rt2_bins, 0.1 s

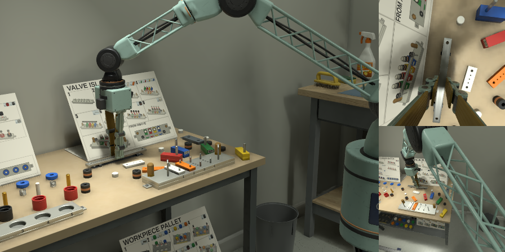R 201 -957 37, 0 0 -100, 59 81 0, 21. Base. Camera 1758 -305 621, -93 -23 -28, -23 97 -2

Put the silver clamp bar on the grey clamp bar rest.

0 128 128 128 128 128 128 166 128 128 128
